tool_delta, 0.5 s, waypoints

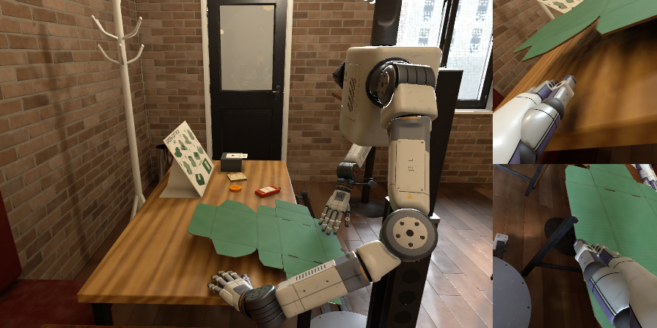R 365 647 1120, -1 100 0, -53 -1 -85, 30, tips 56 104 74, 27 144 97, 5 154 101, -17 146 97, -39 121 88. L -25 653 694, -17 94 31, 45 35 -82, 29, tips 55 -104 75, 27 -143 97, 5 -153 102, -17 -145 97, -39 -121 88. Base. Camera 1413, 0 33 95, 100 0 0

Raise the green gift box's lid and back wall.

R499500500500500500499t500500500i500500500m500499501r499499500l499502497 L533406537501505515501t500500500i500500499m501499500r500500500l499498498 B500500500
